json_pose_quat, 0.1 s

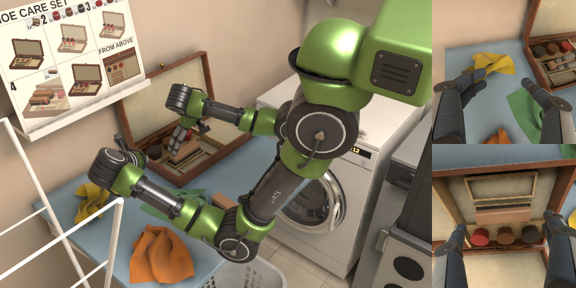R 673 -14 975, 23 -1 -97, 0 100 -1, 126, tips 0 -75 145, 12 74 147, -12 74 146. L 640 278 1053, 69 -28 -67, -35 -94 3, 59, tips 0 39 146, 12 -38 146, -12 -37 146. Base. Camera -179 808 1815, 53 -61 -59, -75 -66 -1
{"right": {"position": [0.673, -0.014, 0.975], "rotation": [0.115, 0.001, 0.993, -0.003], "gripper": 0.126, "thumb": [0.000, -0.075, 0.145], "index": [0.012, 0.074, 0.147], "middle": [-0.012, 0.074, 0.146]}, "left": {"position": [0.640, 0.278, 1.053], "rotation": [0.085, 0.900, -0.156, 0.398], "gripper": 0.059, "thumb": [0.000, 0.039, 0.146], "index": [0.012, -0.038, 0.146], "middle": [-0.012, -0.037, 0.146]}, "base": [0.000, 0.000, 0.000]}

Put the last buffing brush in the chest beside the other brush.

{"right": {"position": [0.641, -0.004, 0.986], "rotation": [0.112, -0.045, 0.993, 0.006]}}
